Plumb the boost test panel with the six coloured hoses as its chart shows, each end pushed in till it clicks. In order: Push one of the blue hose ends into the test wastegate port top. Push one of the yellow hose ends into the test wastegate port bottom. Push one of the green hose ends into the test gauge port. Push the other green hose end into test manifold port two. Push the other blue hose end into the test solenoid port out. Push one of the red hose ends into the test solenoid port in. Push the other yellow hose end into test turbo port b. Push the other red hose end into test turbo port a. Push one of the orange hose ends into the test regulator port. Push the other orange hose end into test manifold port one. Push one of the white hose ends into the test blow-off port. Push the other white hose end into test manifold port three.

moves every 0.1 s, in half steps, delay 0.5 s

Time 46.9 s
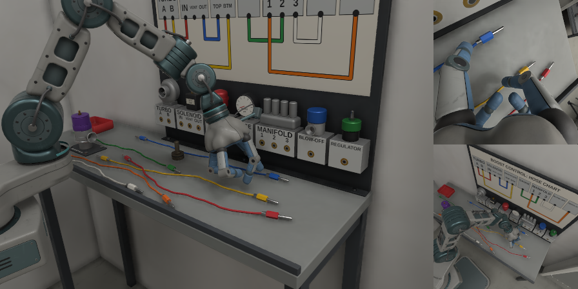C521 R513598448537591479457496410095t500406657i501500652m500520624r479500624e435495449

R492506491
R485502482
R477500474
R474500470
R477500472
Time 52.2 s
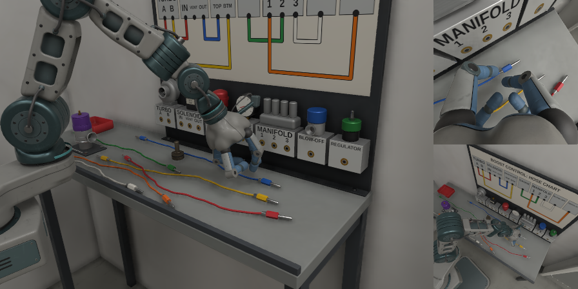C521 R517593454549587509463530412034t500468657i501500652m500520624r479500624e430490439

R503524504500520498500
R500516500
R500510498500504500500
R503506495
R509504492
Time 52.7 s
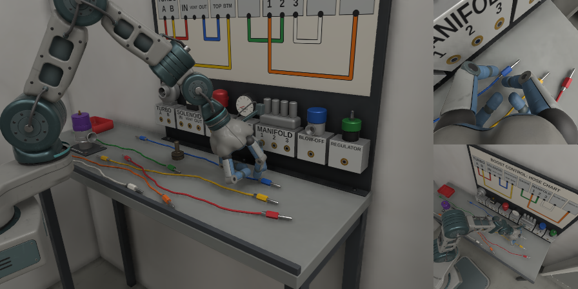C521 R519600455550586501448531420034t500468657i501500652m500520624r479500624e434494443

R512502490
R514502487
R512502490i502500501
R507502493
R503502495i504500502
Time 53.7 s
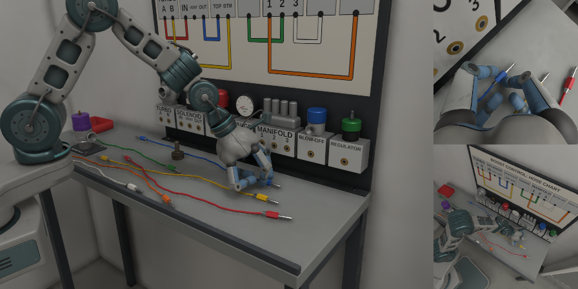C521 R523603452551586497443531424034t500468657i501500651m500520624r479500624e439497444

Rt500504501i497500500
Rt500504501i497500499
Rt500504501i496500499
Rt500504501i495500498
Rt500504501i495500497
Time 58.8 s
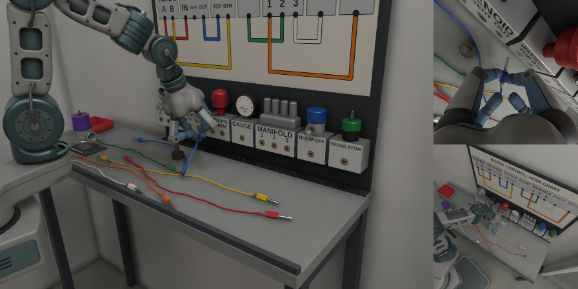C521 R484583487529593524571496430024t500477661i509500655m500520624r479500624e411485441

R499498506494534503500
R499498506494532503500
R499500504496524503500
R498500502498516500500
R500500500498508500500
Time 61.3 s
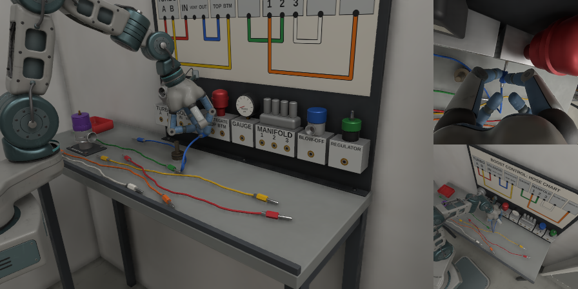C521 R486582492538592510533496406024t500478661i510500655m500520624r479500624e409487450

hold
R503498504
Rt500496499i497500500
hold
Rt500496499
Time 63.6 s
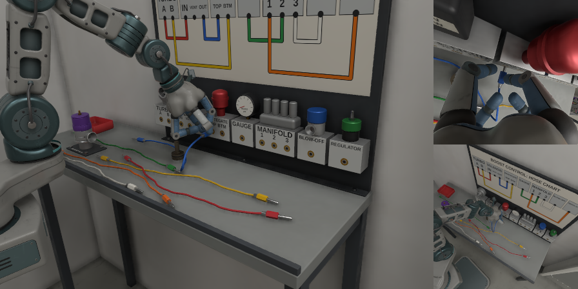C521 R488582493544587522543502410038t500463660i507500657m500520624r479500624e408486447

R494508487498470500500i495500498
R493506493498478500500i495500498
R494504499i497500499
R498500500500496500500i499500500
Ri498500500
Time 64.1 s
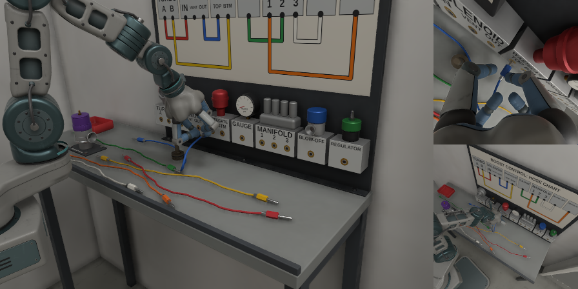C521 R486583490538586533570497428038t500463660i510500659m500520624r479500624e410485441

hold
Ri502500499
Ri507500501
Ri507500501
Ri507500501
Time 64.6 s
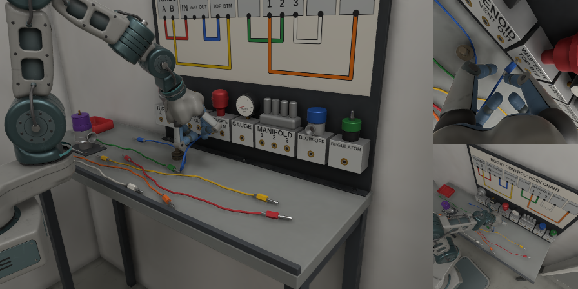C521 R485584488533587537579497438038t500463660i507500658m500520624r479500624e412485438

Ri506500500
Ri504500500
hold
hold
hold
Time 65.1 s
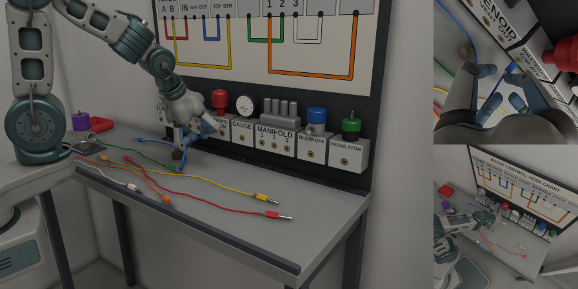C521 R485584488533587537579497438038t500463660i508500657m500520624r479500624e412485438

hold
Rt500511502
hold
Rt500513500
Rt500518496
Rt500517496
Rt500513496
Rt500519493
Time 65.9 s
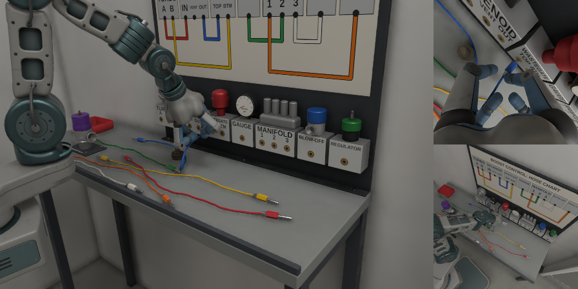C521 R485584488533587537579497438034t500468661i509500655m500520624r479500624e412485438

Rt500522490
Rt500524487
Rt500526485
Rt500526484
Rt500526484
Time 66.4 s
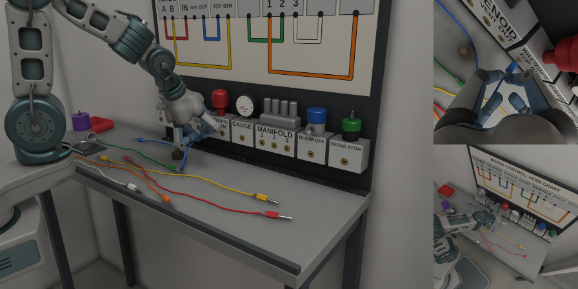C521 R485584488533587537579497438020t500482661i509500655m500520624r479500624e412485438

hold
R503496506
R506496509
R508494513
R511494518
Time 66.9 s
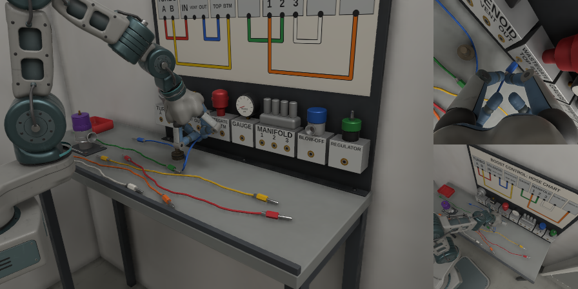C521 R485584488533587537579497438015t500486659i509500655m500520624r479500624e412485438

R516492523t500507497
R519492529t500510495
R524492534t500514493
R529492537t500520489
R526494534t500526485
R526492532
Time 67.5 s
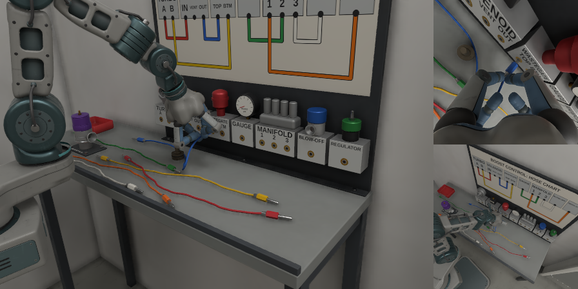C521 R485584488532588536578497438015t500487659i509500655m500520624r479500624e413485438

hold
R516490521
R506488509
R501490504
R496490501
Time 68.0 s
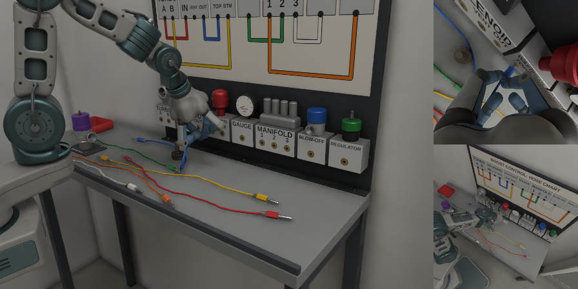C521 R487584491531588536579497439019t500483661i499500649m500520624r479500624e416486440

R493490497
hold
hold
hold
Rt500491498i500500502
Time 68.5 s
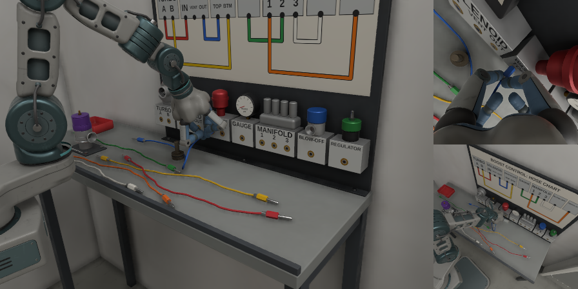C521 R489584493532587537579497439019t500483660i500500650m500520624r479500624e416486441

Ri501500502
Rt500491498i500500502
R496496501t500491497
Rt500486500
Rt500488501i500500499
Rt500493502i500500498
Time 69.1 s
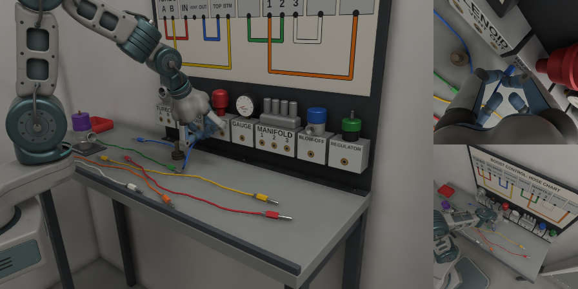C521 R488584492533587537578496438023t500479660i502500652m500520624r479500624e415486440

Ri501500498
Rt500500501
Ri501500499
hold
Ri499500501
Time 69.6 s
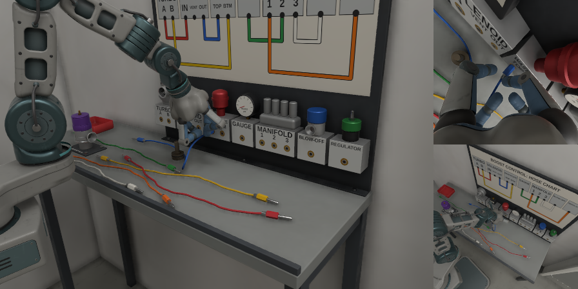C521 R488583492533587537579497438039t500462658i502500653m500520624r479500624e414486440

R498498500
R496494499i496500500
R493488493i496500500
R489480484500502500500i496500500
R489472474502508500500t500501500i499500500
R495472460504520501500t500503499i502500500
R499476451507530503500t500504498i503500500
R507482446507534505500t500504498
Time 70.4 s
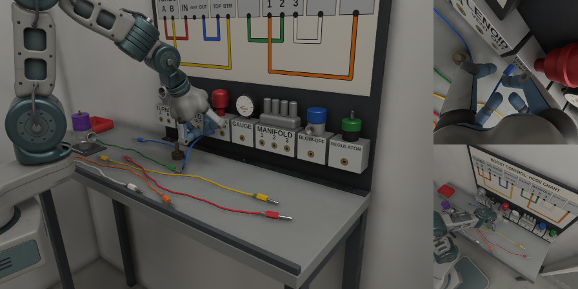C521 R488582492533587537579497438040t500462660i501500652m500520624r479500624e414486439

R512486445509536504500t500503499
R519492446509536504500
R521494445509536504500
R523498447507536503500
R525500449507536503500
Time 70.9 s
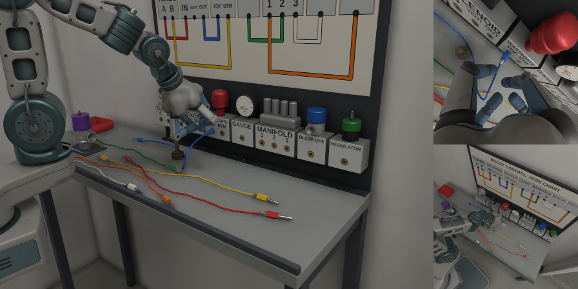C521 R486576482538586535568500426037t500465658i500500651m500520624r479500624e405484435

R526504451509536504500
R527506448509536504500
R529508448509536503500
R528508452509536503500
R528512454509536503500
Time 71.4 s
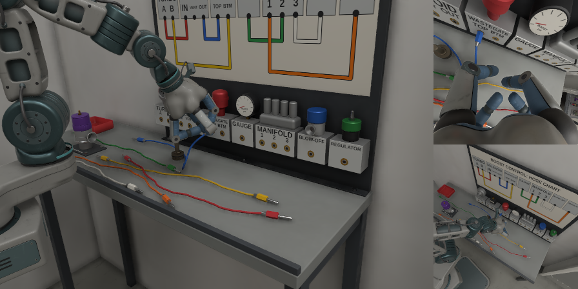C521 R492574468545585528540509409035t500467658i501500652m500520624r479500624e401484433

R530516452507536503500
R530518454507536503500
R529522456509536503500
R529526458509536503500
R527530461509536504500
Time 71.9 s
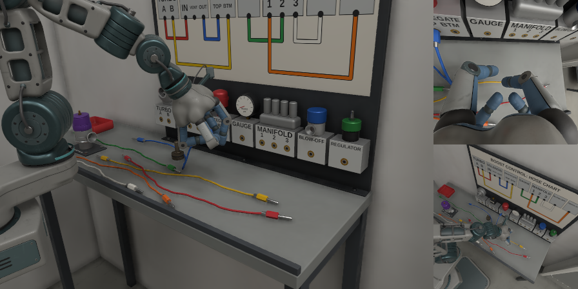C521 R499576454550584519507518402035t500467658i501500652m500520624r479500624e405484432

R524536465509536504500
R521540470509536503500
R513540481507534503500
R508534490506532501500
R503526495504522501500
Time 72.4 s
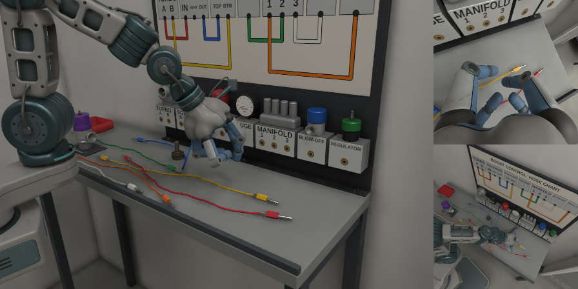C521 R507582442552585509474525407035t500467658i501500652m500520624r479500624e413485432

R502516498
R500506500500502500500
hold
hold
R500500500
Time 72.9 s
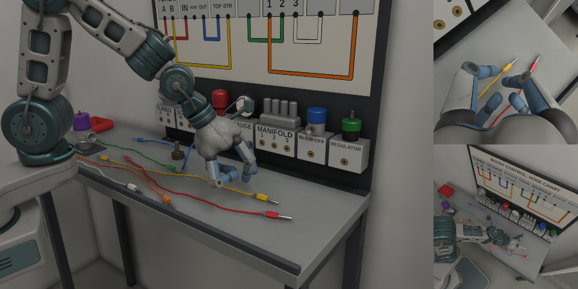C521 R511592436551586499446531421035t500467658i501500652m500520624r479500624e424487434

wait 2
R508502497
R517506493
R526514487500502500500
R530520486
R526526487500502500500
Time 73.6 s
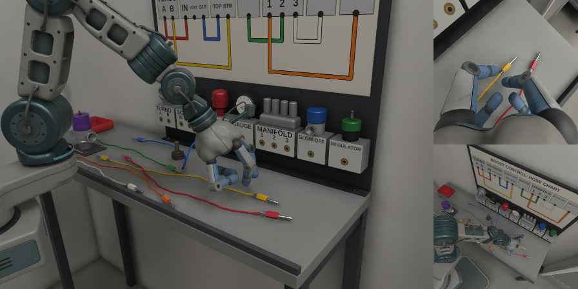C521 R511593436550586498444531423035t500467658i501500652m500520624r479500624e426488435

R519530491500502500500
R511526496502502498500
R504522499
R500514498500502500500
R498510498
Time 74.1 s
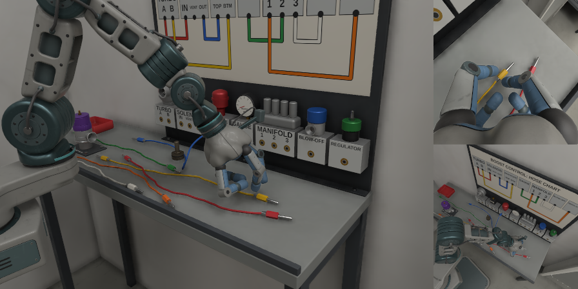C521 R517597434550586497444530423035t500467658i501500652m500520624r479500624e432490434

R498506500
R496504499
R494504499i501500500
R494504499
hold
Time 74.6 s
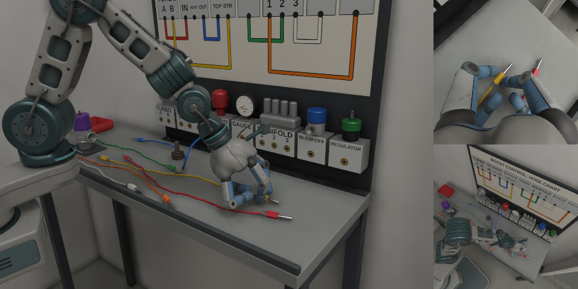C521 R519603433550586497442531424035t500467658i501500652m500520624r479500624e438492433

Ri499500500
Ri498500500
Ri497500500
Rt500504501
Ri498500499
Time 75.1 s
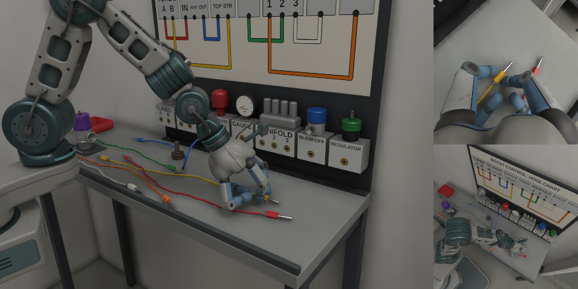C521 R518603433551586497442531424035t500467658i503500652m500520624r479500624e438493433

Rt500504501i499500499
Rt500504501
Rt500504501
Rt500504501
Rt500504501
Rt500504501
Rt500505501
Rt500507499
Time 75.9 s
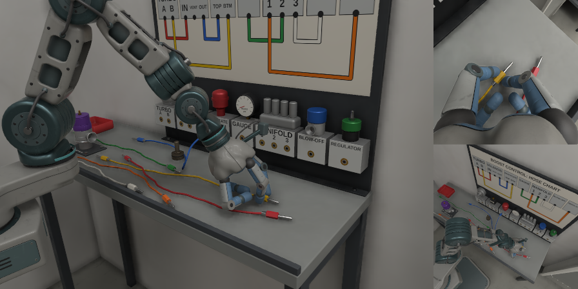C521 R518603433551586497442531424031t500471659i502500652m500520624r479500624e438492433

Rt500511496
Rt500513495
hold
Rt500513495
R498502498
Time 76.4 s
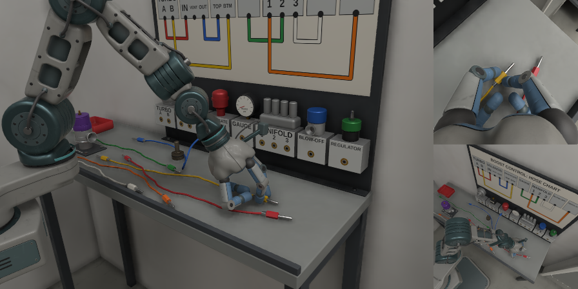C521 R518603433551586497443531424028t500473662i502500652m500520624r479500624e438492433

R498498498
R498488498
R500478500
R498470502500498500500
R497462505498492500500
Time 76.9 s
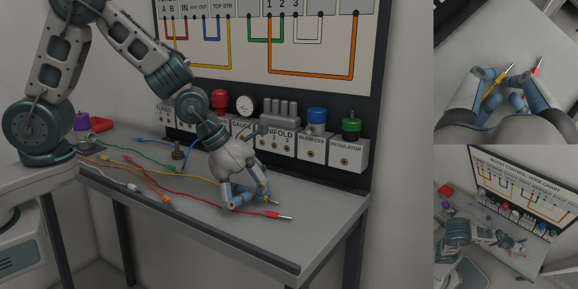C521 R518603433551586497443532425027t500474662i502500652m500520624r479500624e438492433

R493456507494480501500
R490450510492468501500
R484446515492464501500
R478446522492462499500
R471450532490462500500
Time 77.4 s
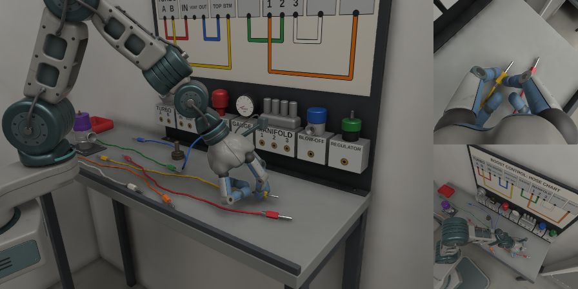C521 R518599433551586497443531424027t500475662i503500652m500520624r479500624e435491433

R466454539490462502500
R463462543491462504500
R461468546490462502500
R460476550492462501500
R461482552492462501500
